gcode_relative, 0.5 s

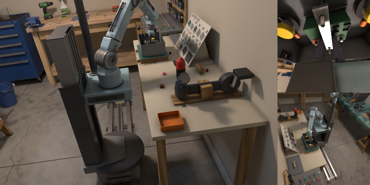R 374 432 944, -18 0 -98, 1 -100 0, 18. Base. Camera 214 -1300 1539, 1 85 -52, 99 -8 -11

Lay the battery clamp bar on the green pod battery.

G91 G1 X-0.2 Y0.1 Z-0.5 A0.0 B0.0 C0.0 S33.4
